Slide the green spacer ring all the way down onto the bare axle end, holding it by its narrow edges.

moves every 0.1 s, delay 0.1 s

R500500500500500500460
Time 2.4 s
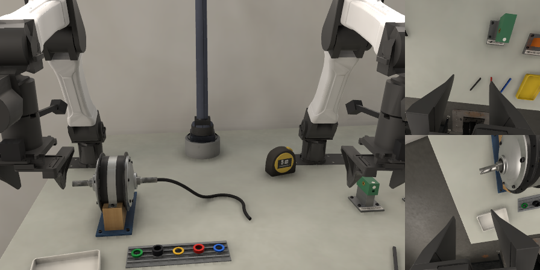C522 R430584405500600503600500502075 L578586407499600503600501502075

R502498498499504501460
R506496494498511502460
R514496490497519503480
R526499488496525504500
R535503488495529504500
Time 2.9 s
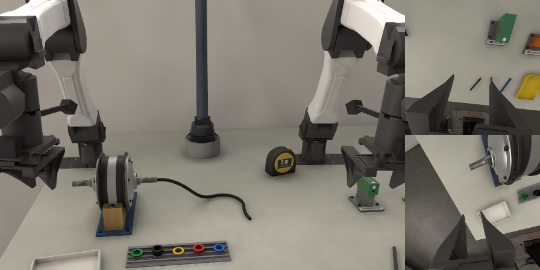C522 R433582402498600500599502485032 L578586407499600503600501502075

R538505488495531505500
R537505488495531505500
R537506488495532505500
R536508489494531505500
R534510489494531505500
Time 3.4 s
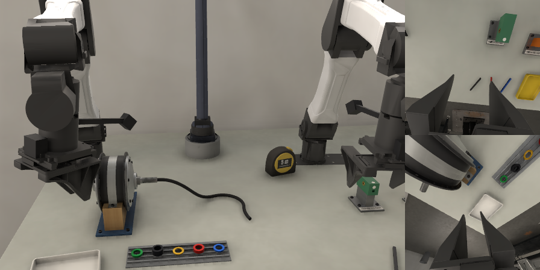C522 R450585397489599495578506438032 L578586407499600503600501502075

R533512489495531505500
R533513489495531505500
R533516491495531505500
R531520493495531505500
R526522494495528505500
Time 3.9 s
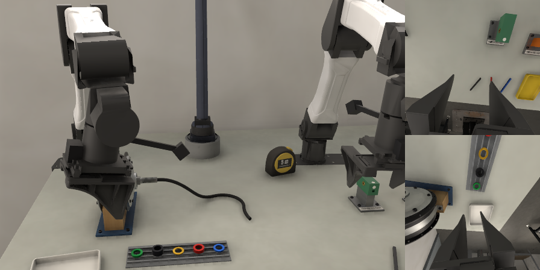C522 R464590393480598495542504409032 L578586407499600503600501502075

R518523495496524505500
R511520497498516503500
R506518498499508502500
R503513499
hold
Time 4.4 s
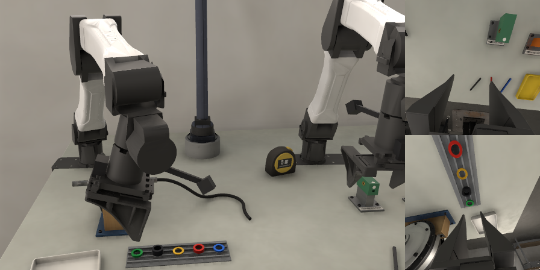C522 R473599390473596497509500400032 L578586407499600503600501502075

hold
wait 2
R498511501
R496518502
R497522503
R497519502501500500500
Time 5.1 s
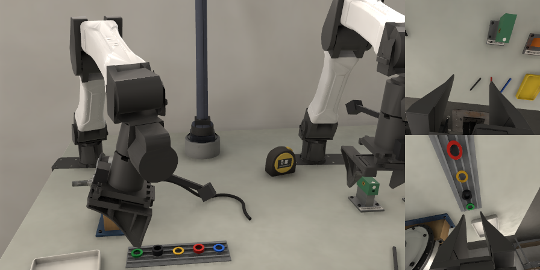C522 R472603390473596498509500400032 L578586407499600503600501502075

R498513500
R498509500
hold
R498505501
hold
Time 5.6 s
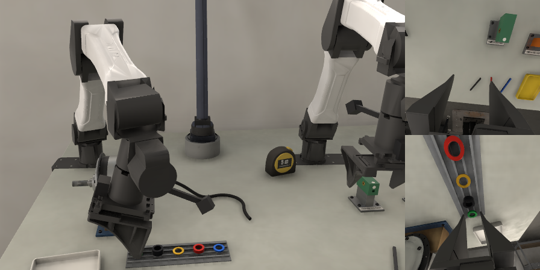C522 R472608391473596498509500400032 L578586407499600503600501502075

hold
hold
R497503500500500500493
R496504499
R497504500
R498505499
R497505499
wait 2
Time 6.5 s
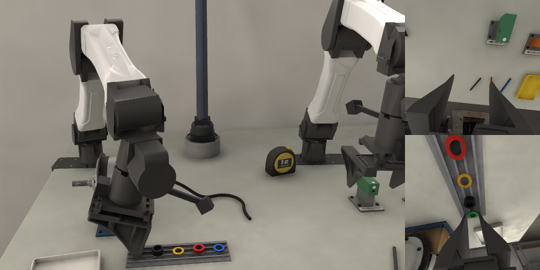C522 R471609391473596498510500400025 L578586407499600503600501502075

R497505499501501501497
hold
R498505498500501500497
hold
hold
hold
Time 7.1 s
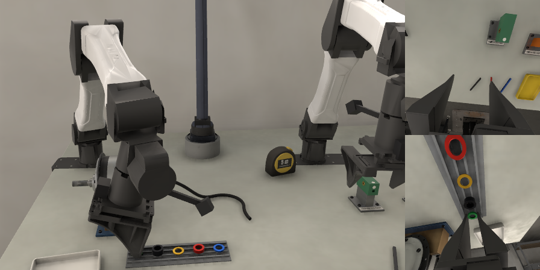C522 R471609391473596498509501400020 L578586407499600503600501502075

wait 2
R496492497
R494480495
R487466496500500497500
R478457500501500493500
R468455509501500491500
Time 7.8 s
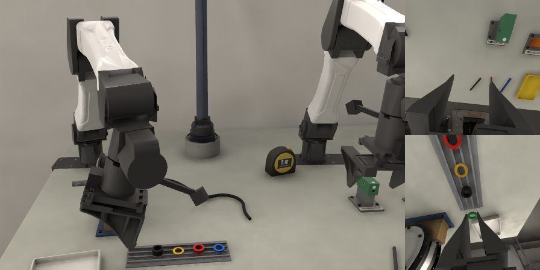C522 R468602391474597499509502400020 L578586407499600503600501502075

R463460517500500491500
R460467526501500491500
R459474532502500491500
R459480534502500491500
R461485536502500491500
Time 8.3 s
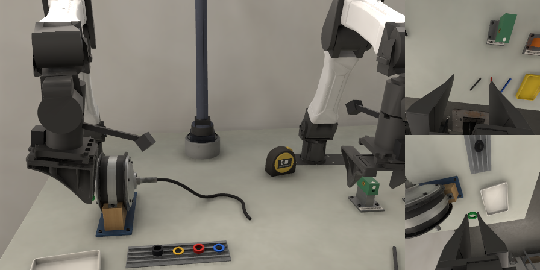C522 R449586400489599501509502400020 L578586407499600503600501502075

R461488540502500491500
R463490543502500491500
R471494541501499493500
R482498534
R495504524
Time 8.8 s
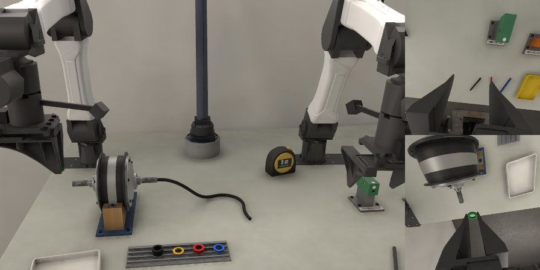C522 R433581419501600504509503400020 L578586407499600503600501502075

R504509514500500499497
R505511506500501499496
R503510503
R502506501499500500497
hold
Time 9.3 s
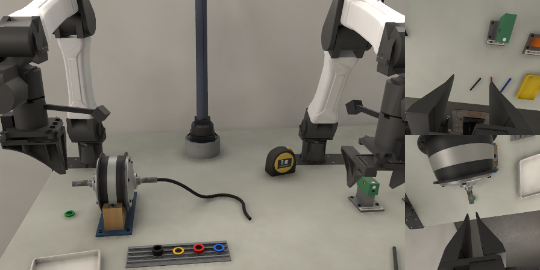C522 R433585424502600504509504400015 L578586407499600503600501502075

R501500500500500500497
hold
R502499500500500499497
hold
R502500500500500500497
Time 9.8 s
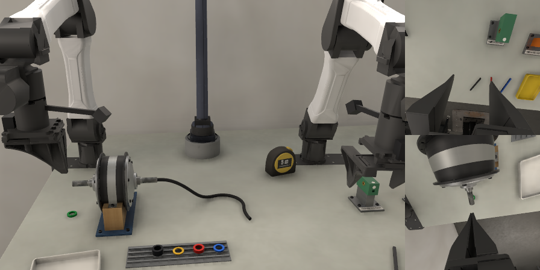C522 R433586424502600504509504400001 L578586407499600503600501502075

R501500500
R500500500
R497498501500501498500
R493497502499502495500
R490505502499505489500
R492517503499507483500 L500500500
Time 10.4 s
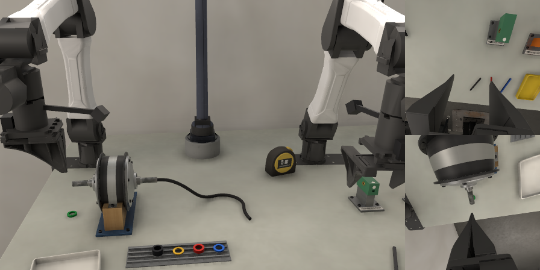C522 R433585424504600504508504400000 L578586407499600503600501502075

R496528503499509479500
R499532501498510478500
R500530500498508482500
R501526500499506487500
R506522500500503492500
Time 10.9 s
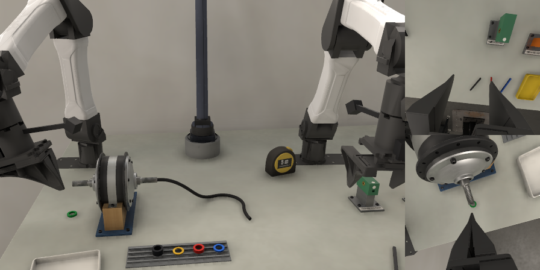C522 R430595424532595499495500400000 L578586407499600503600501502075

R512519501
R512514502
R511509501
R507505501
hold
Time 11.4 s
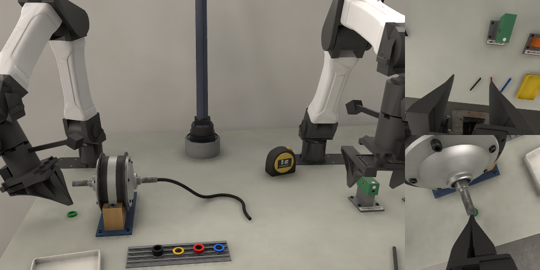C522 R434604425540592497492500400000 L578586407499600503600501502075

hold
hold
R503506499
R504510498
R503512499
R502510500
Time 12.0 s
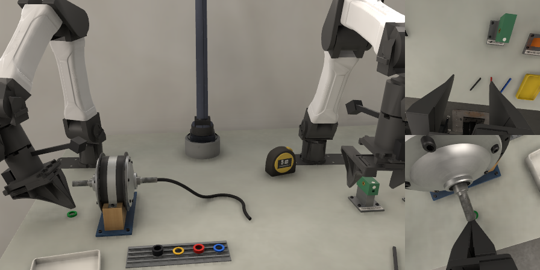C522 R435606424540592497492500400000 L578586407499600503600501502075

R502508500
R502506500
R498504500
R494504500
R490504500
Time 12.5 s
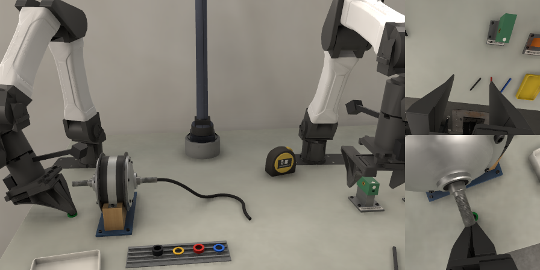C522 R435609424540592496492500400000 L578586407499600503600501502075

R485504499
R481505498
R480505498
R482505499
R484505499
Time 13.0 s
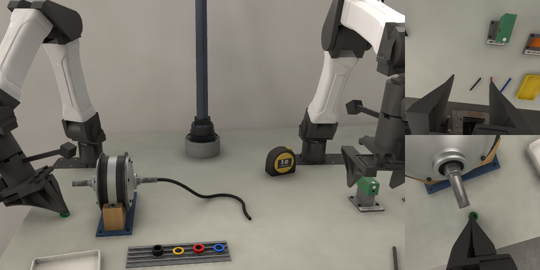C522 R430609424543590497492500400000 L578586407499600503600501502075

R489501499
R493496499
R495490500
R494485500
R496487500
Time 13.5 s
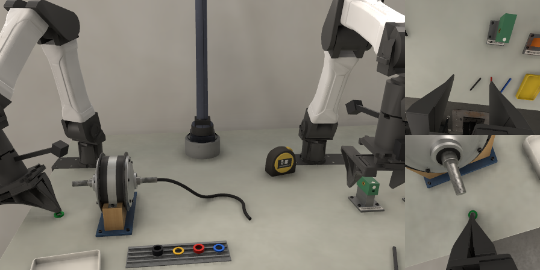C522 R427607424542591497492501400000 L578586407499600503600501502075

hold
hold
hold
R498499500501504506532
R498499501502508511500
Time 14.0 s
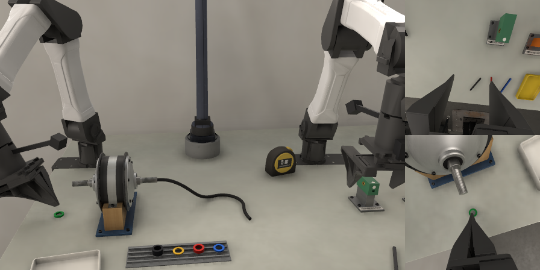C522 R427604424541591497491501400000 L578586407499600503600501502075

R499499502504513515500
R501501502506516518500
R502502503506519520500
R501501503506519520500
R501501503505517518500
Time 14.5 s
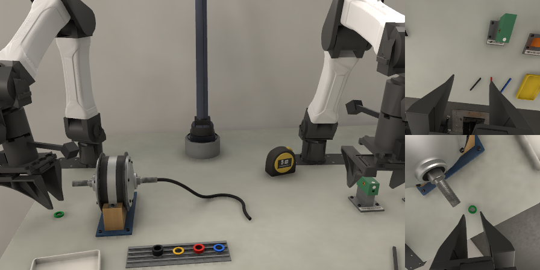C522 R427604424515599498467503406032 L578586407499600503600501502075

R500501502504513514500
R501501502503509510500
R501501502502506507500
hold
R501500501
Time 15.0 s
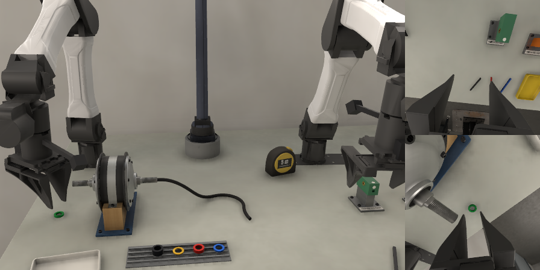C522 R427604425496600502451500413032 L578586407499600503600501502075

hold
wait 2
R500504502502501500500
R499508502503501499500
R500511502503500499500
R500511501
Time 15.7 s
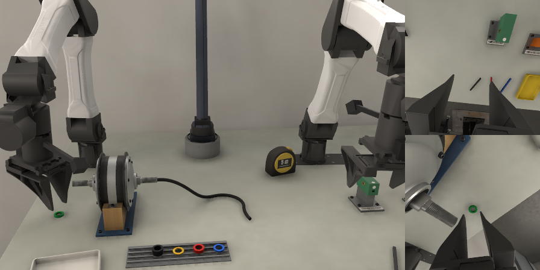C522 R427606425497600504450502413032 L578586407499600503600501502075

R500508500
R500505500
R499503500
hold
hold
hold
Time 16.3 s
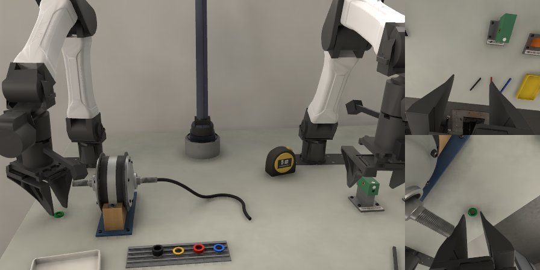C522 R427608425497600505450502413032 L578586407499600503600501502075

hold
R500503501501500499494
R500504500
R500505500
R500505500
R500504501
R500503501
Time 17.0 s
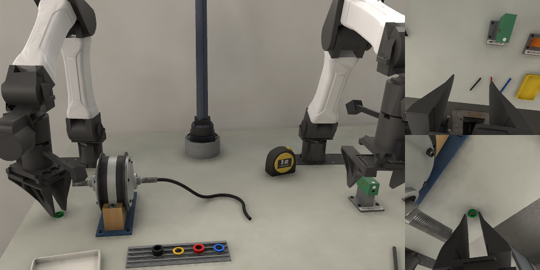C522 R427610424497600505450503414026 L578586407499600503600501502075

hold
hold
R500502501501500500497
R500502501501500500496
hold
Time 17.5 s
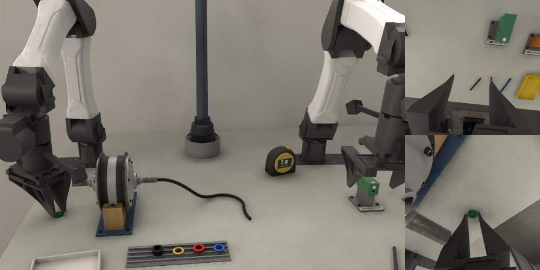C522 R427610425497600506450503413022 L578586407499600503600501502075

R499500500500500500497
hold
hold
R500501500
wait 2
R495491500
R492482500500499500500
R493470497499493499500
